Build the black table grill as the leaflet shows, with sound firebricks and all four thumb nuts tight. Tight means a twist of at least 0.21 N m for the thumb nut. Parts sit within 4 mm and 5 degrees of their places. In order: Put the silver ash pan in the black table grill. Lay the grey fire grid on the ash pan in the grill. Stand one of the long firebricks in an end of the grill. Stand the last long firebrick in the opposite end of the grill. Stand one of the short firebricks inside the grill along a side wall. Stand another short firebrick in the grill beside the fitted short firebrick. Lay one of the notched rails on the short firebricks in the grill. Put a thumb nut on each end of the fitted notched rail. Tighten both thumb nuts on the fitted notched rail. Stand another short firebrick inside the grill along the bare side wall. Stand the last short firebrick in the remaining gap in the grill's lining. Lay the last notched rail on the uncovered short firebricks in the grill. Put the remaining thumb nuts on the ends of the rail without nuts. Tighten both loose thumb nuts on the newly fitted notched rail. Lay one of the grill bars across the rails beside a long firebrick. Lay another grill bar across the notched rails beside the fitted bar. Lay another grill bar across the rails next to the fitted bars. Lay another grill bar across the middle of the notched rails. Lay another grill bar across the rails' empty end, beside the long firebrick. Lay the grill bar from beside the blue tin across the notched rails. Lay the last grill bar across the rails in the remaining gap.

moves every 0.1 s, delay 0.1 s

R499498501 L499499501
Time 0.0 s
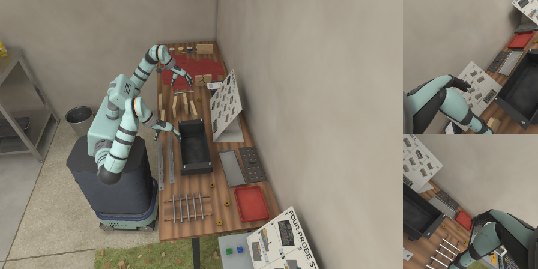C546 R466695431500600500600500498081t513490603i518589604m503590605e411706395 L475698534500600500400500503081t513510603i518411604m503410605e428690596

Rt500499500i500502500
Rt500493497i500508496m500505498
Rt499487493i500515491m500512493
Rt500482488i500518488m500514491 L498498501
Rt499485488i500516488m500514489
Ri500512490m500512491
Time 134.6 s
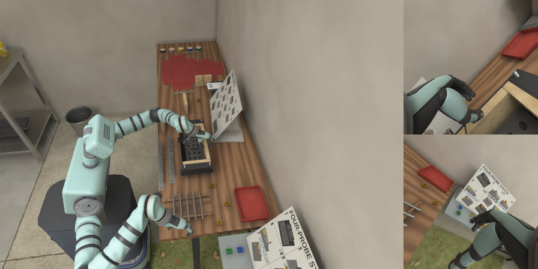C546 R482745354500600500598500478079t512491604i519588605m505579606e412723304 L509754475516599502402516487028t512481604i517440605m504440606e436743525

hold
hold
hold
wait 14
R495500514t500507501i500495501m500498500 L490496511
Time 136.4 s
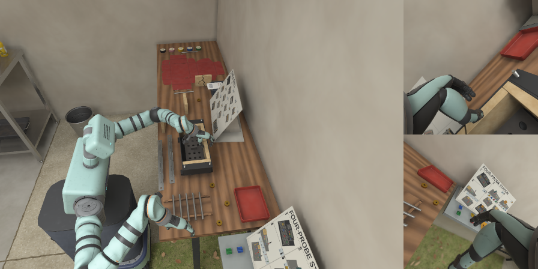C546 R482745354500600500598500478081t512490603i520589604m505589605e412723304 L509754475516599502402516487028t512481604i517440605m504440606e436743525

R491502528500499500500t500513501i500489501m500492500 L480494523500499501500
R487503540500497500500t500516501i500486501m500489500 L473492534500498502500
R485506548500496500500t500513500i500488500m500489500 L469490541499497503500
R484509550500496500500t500512500i500489500m500488500 L466489543499497503500
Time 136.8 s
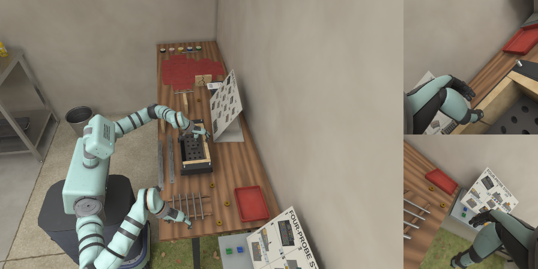C546 R478746364500600500598500480067t513501604i520579606m505583605e418723307 L502752483515599502402515485028t512481604i517440605m504440606e430742534

R484511550500496500500t500514500i500489500m500488500 L466489543500497503500
R485512550500496500500t500515500i500488500m500488500 L466489543500497504500
R485512549501495500500t500513500i500488500m500488500 L466489543500497504500
R485513548501495500500t500510500i500487500m500488500 L466489542500497504500e461494523
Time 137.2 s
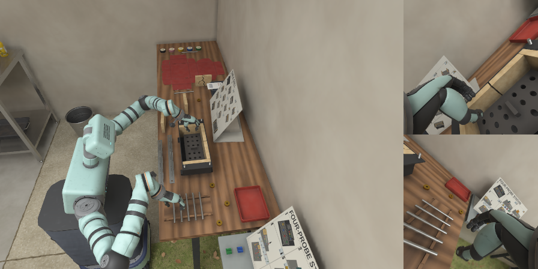C546 R472752386500600499599500486038t513516605i520565606m505568606e433722318 L488748502511599502402511481028t512481604i517440605m504440606e414738548

R484513548500495500500t500502500i500494500m500487500 L466489542499497503500
R485513548500495500500t500503500i500494500m500494500 L466489542499497503500
R485514548501495500500t500502500m500495500 L466488543500497504500
R485514548501496500500t501510497i499493498m500496498 L466489542500497504500
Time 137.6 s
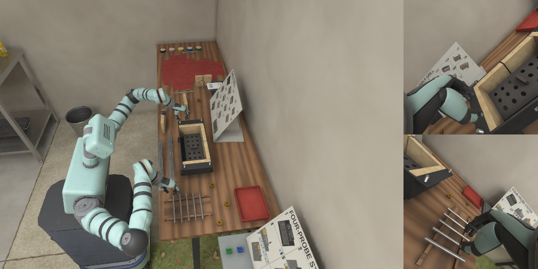C546 R466758408500600499600500494018t513524605i520555606m505555606e446719335 L473744520507600501403507477028t512481604i517440605m504440606e394734557

R484514547501496500500t500501500i500499500m500498500e521503551 L466489541499497503500
R484514547501495500500t500500501m500499500 L466488541499497503500
R485514547501495500500t500497501 L467488540500497503500
R486514546501495500500 L470489536500497502500
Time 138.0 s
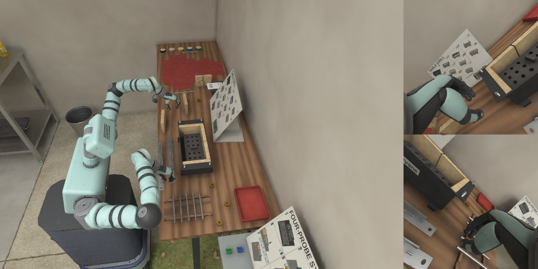C546 R459765430500600499600500500011t513528604i520551605m505552605e455718358 L458740539502600500404502472028t512481604i517440605m504440606e369723558

R486514546501495500500e507513548 L474491529
R485514547501495500500e504516549 L485494517500499501500
R486514548501495500500e500517548 L495498505
R486513548501495500500e496517547
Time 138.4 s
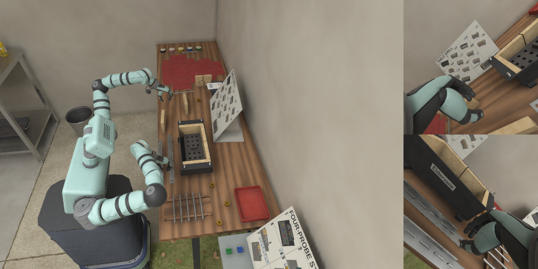C546 R452772451500600499600500507013t513527604i520552606m505552605e457721381 L448737552501600499405500470028t512481604i517440605m504440606e354714552

R486513545502496500500e493518544
R488514536502497500500e494519534
R491512526502497500500e495517524
R495506513e498512512
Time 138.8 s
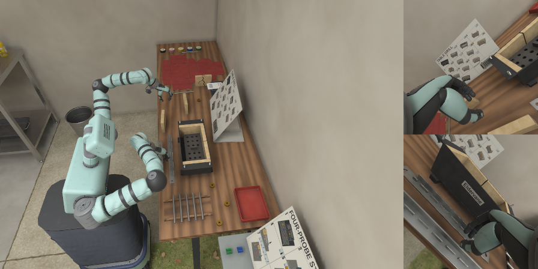C546 R447779471500600499599500513013t513527604i520552606m505552605e453727400 L448737552500600500405500470028t512481604i517440605m504440606e354714552

R499500503
hold
hold
R499499499500500500500
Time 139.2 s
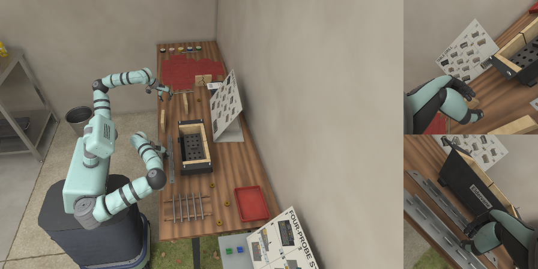C546 R446781474500600500599500514013t513527604i520552606m505552605e453729403 L448737552500600500405500470028t512481604i517440605m504440606e354714552

hold
L499498498
hold
hold
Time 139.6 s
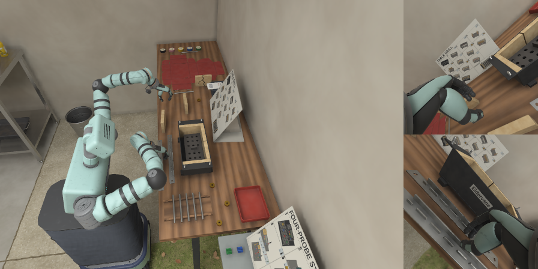C546 R446781475500600500599500514013t513527604i520552606m505552605e453729403 L448737552500600500405500469028t512481604i517440605m504440606e354714552

L499498498
hold
hold
R499505498
R499511498
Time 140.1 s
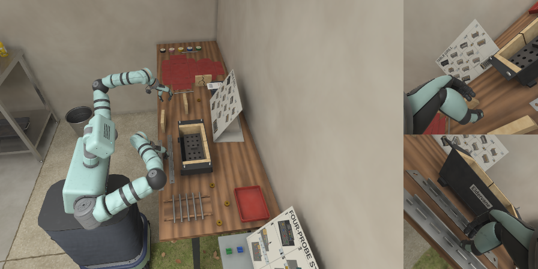C546 R446781474500600500599500514013t513527604i520552606m505552605e453729403 L448737552500600500405500470028t512481604i517440605m504440606e355714552

R499513499
R499513499
R499508499
hold
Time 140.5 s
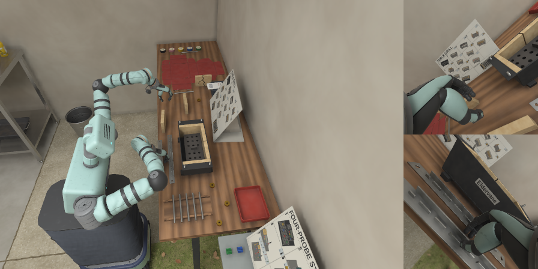C546 R446787474500600500599500515013t512527604i520552606m505552605e453733403 L448737552500600500405500470028t512481604i517440605m504440606e355714552

hold
Rt501502501i500496500m500497500
Rt501504501i500494500m500495500
Rt501505500i500494500m500495500
Rt501507500i500493500m500495500
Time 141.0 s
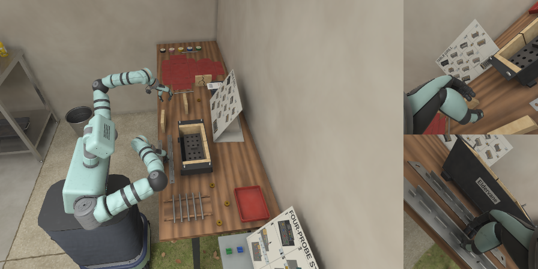C546 R446788474500600500599500515009t512528605i520549606m505550605e453734404 L448737552500600500405500470028t512481604i517440605m504440606e355714552

Rt501507500i500494500m500495500
Rt501506500m500495500
Rt501505498i499496498m500498499
Rt502512495i498493497m500496497
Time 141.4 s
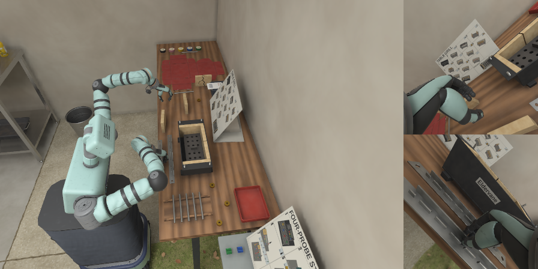C546 R446788474500600500599500514000t512532606i521545606m505545606e453733404 L448737552500600500405500470028t512481604i517440605m504440606e355714552

Rt503517492i497491496m499494495
Rt502513494i498492497m499495497
Rt502514495i498491497m499495498
hold
hold
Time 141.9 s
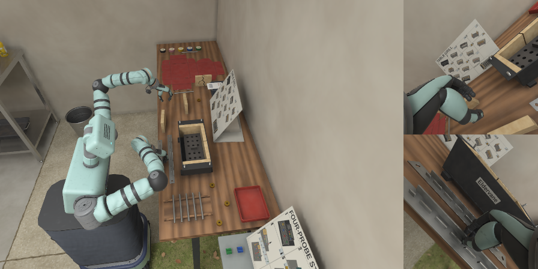C546 R446788474500600500599500514000t512533604i521544606m505544605e453734404 L448737552500600500405500470028t512481604i517440605m504440606e355714552

hold
Rt502515494m500494497
Rt502517493i496490496
Rt503519492m500493496
Rt502514495i497491497m500495498
R499497498
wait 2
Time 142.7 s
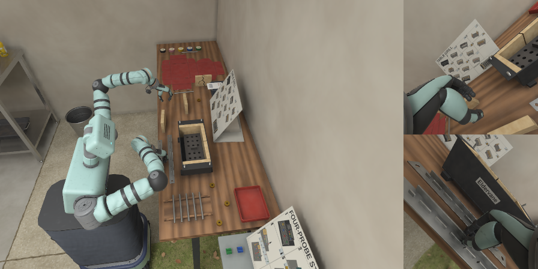C546 R446788474500600500599500514000t512533605i521544606m505544605e453733403 L448737552500600500405500470028t512481604i517440605m504440606e354714552

R500485498499501500500t502517494m500495497
R503471497t502519492i496490496m499494496e498486497
R509460495498500501500t502518493i497492497m499495497e500483490
R516454491497500502500t503519492i497492497m499494497e500480487
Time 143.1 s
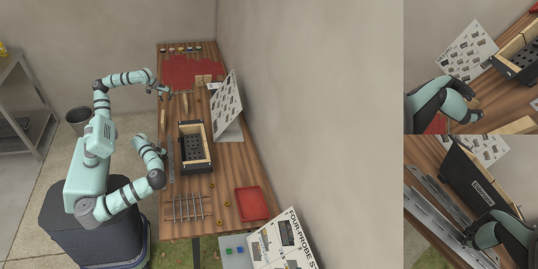C546 R447782474500600499599500513000t512532605i520542606m506544605e453730403 L448737552500600500405500470028t512481604i517440605m504440606e354714552

R522454488497500502500t504521491i498491496m500492496
R526456487497500501500
R528459486496500501500
R530461484496500501500t504520491e501492488
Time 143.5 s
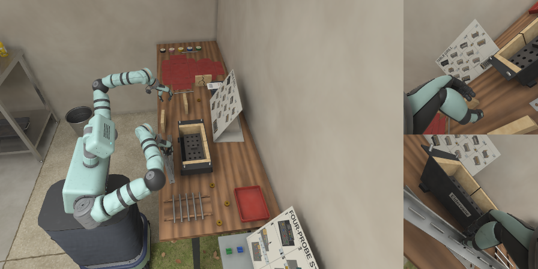C546 R456763469497600495599504514000t511533605i521542605m506545605e453720396 L448737552500600500405500470028t512481604i517440605m504440606e354714552

R532463483497501501500
R533467483497501501500
R531473484497500500500
R528480485498500500500
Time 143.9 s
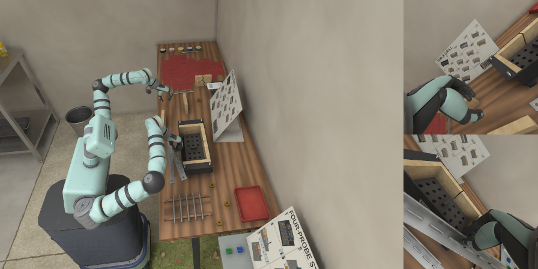C546 R471748463495599489599507513000t511533605i521542605m506545605e453716390 L448737552500600500405500470028t512481604i517440605m504440606e354714552

R516489491
R504496496
hold
hold
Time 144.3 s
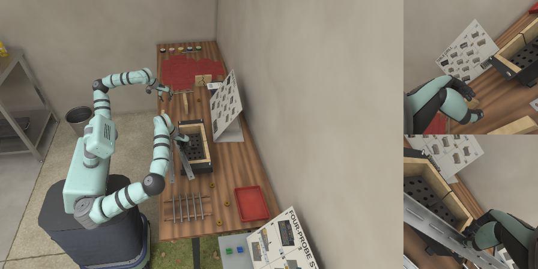C546 R479744459494599487599507513000t512533605i521542605m506545605e453716388 L448737552500600500405500470028t512481604i517440605m504440606e354714552

R498497499
hold
B502503500
B509512500
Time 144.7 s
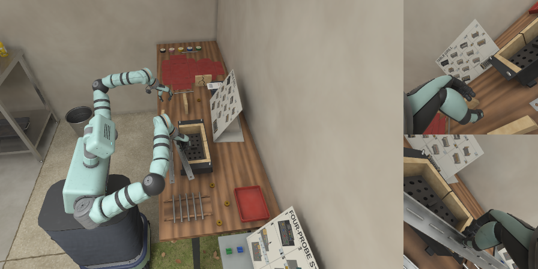C546 R479744459495599487599507513000t512533605i521542605m506545605e453716388 L448737552500600500405500470028t512481604i517440605m504440606e354714552

B518524500
B526534500
B530541500
Rt505521491i496492497m498491495 B532543501
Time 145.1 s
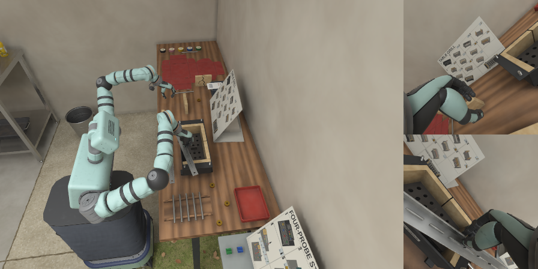C546 R484743468495599488599507513000t511533605i521542605m506545605e459717399 L453736561500600500405500470028t512481604i517440605m504440606e361714563

B531541501
R495494495500500500500 B526535500
B518524500
B509512500
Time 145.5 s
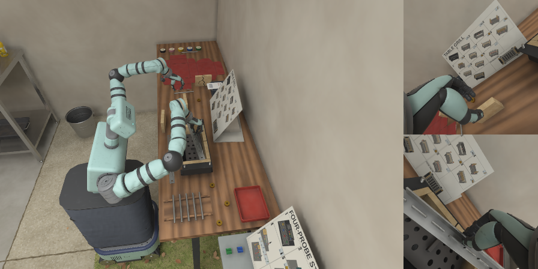C546 R496744490494599487599507513000t512533605i519543606m505544605e470716418 L465738583500600499405500469028t512481604i517440605m504440606e371714581

hold
Rm500493497
hold
hold
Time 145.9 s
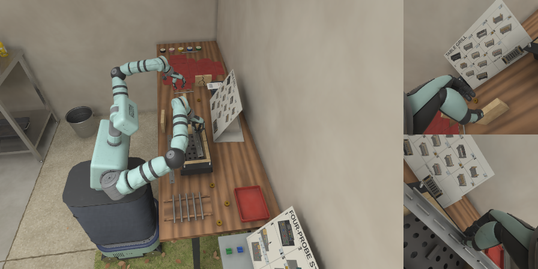C546 R496743491495599487599507513000t512533605i519543606m505544605e472716421 L466736584500600500405500469028t512481604i517440605m504440606e372714585

hold
R500498500
hold
hold
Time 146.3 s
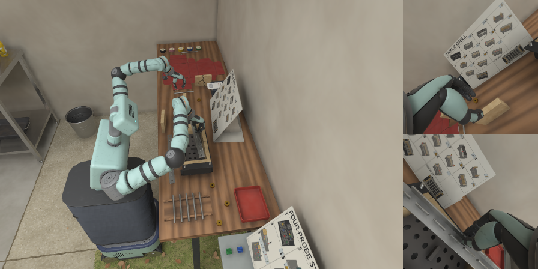C546 R497744492494599487599507513000t512533605i519543606m506544605e472716421 L466738585500600499405500469028t512481604i517440605m504440606e373714585

hold
R509494501
R521490502
R532487503
